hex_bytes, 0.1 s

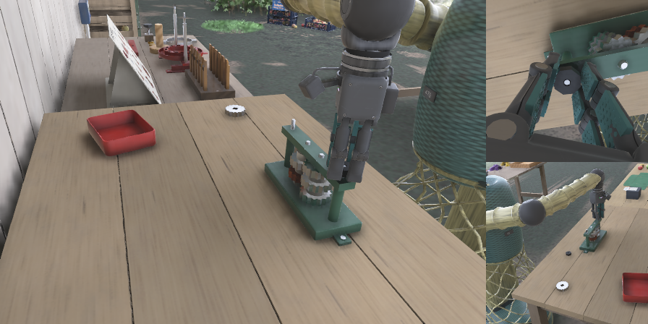R 171 288 501, 0 100 0, 18 0 98, 26. Base. Camera 418, 2 50 86, 100 -4 0

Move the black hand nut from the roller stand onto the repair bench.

8047FE7FF7FE7FF583FFF800800800
